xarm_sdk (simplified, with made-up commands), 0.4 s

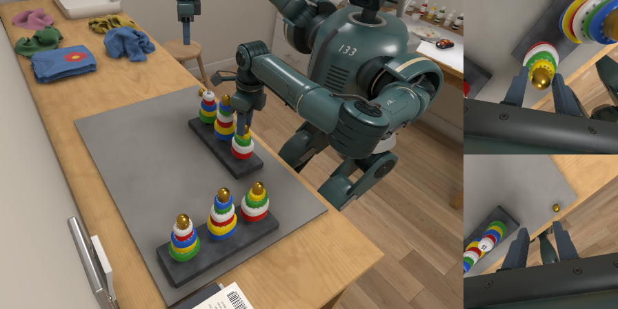R 452 -299 255, 0 -1 -100, -27 -96 1, 35. L 397 61 153, 0 0 -100, -74 -67 0, 35. Base. Camera 716 672 700, -31 -65 -69, -93 37 6
right.set_servo_cartesian([451.8, -299.4, 254.9, 179.6, 0.0, -15.9])
right.set_gripper_position(272)
left.set_servo_cartesian([397.1, 60.8, 153.3, 179.8, -0.2, -47.8])
left.set_gripper_position(269)
base.move(0.0, 0.0, 0.0)

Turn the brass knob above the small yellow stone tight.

right.set_servo_cartesian([451.7, -299.5, 254.8, 179.6, 0.0, -15.9])
left.set_servo_cartesian([396.3, 60.7, 152.9, 179.9, 0.2, 4.7])
base.move(-0.1, -0.2, 0.0)
